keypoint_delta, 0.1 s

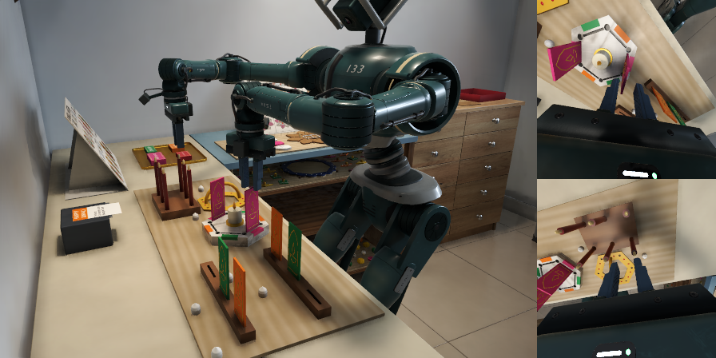R -268 322 1219, 0 100 1, -41 0 91, 25. L -46 357 958, -1 100 -2, 82 0 -57, 26. Base. Camera 1294, 0 34 94, 100 1 0

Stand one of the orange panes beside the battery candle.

R500500500 L497471460504500505499500497
